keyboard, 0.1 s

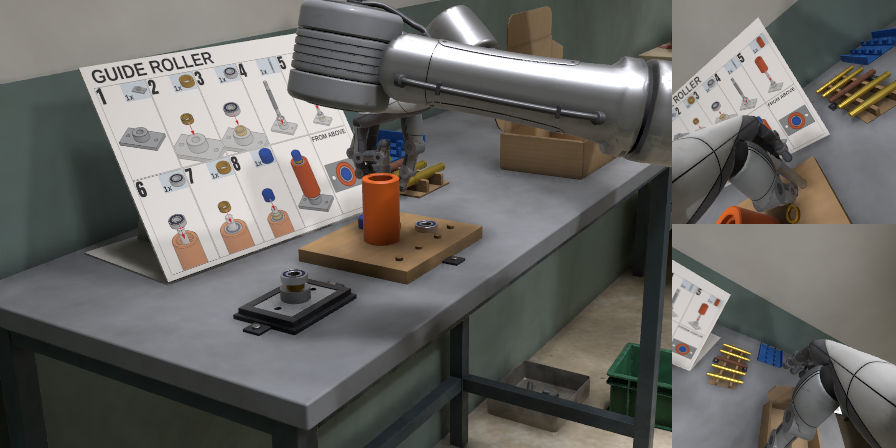R 285 121 1504, 0 100 0, -57 0 82, 104, tips 9 -10 133, 25 112 135, 7 113 135, -11 113 131. L 61 366 1322, -5 100 3, 84 5 -55, 29, tips 15 -28 134, 26 -74 135, 7 -73 135, -11 -44 71. Camera 446, -1 31 95, 100 4 0

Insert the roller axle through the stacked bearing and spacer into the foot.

L> x8 thumb 0 -2 0 index 0 2 0 middle 0 1 0
